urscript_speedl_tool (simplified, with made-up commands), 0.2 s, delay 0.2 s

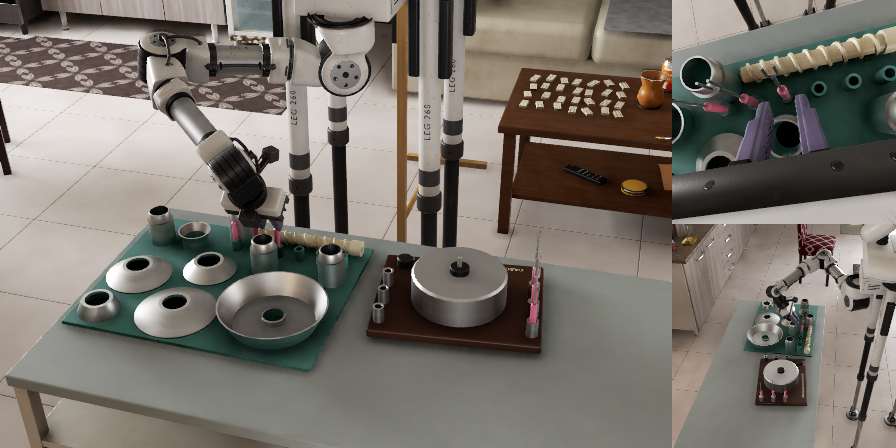R -159 923 1499, 19 82 54, 95 -1 -33, 24. Base. Camera 1024, -2 53 85, 100 4 0

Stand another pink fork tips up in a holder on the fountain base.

speedl(in_tool([0.003, -0.003, 0.028, 0.00, 0.00, 0.00]), a=5)
rq_move(200)
set_base([0.000, 0.000, 0.00])
